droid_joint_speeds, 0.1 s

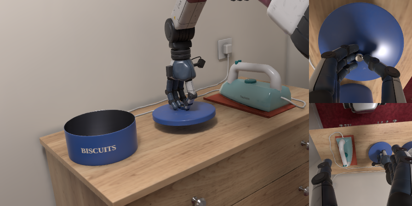R joints 162 11 44 93 -24 -78 -45, 459 -70 387, 0 0 -100, 0 100 0, 126, tips 0 -75 145, 23 74 147, 0 74 147, -23 74 147. L joints 125 -14 8 72 0 -47 14, 620 86 67, 1 0 -100, -100 3 -1, 17, tips 0 15 143, 23 -13 145, 0 -19 147, -23 -12 145. Torso joints 212. Camera -197 750 426, 79 -53 -31, -58 -81 -8

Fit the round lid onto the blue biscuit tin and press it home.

[0.01, 0.00, 0.00, 0.01, 0.00, 0.00, 0.00, 0.00, 0.000, 0.000, 0.000, 0.000, 0.000, 0.000, 0.000, 0.000, 0.000, 0.000, 0.000, 0.000, 0.35, 0.25, -0.02, 0.19, -0.04, -0.18, -0.20, 0.99, 0.000, -0.013, 0.000, 0.000, 0.000, 0.000, 0.000, 0.000, 0.000, 0.000, 0.000, 0.000, 0.000]
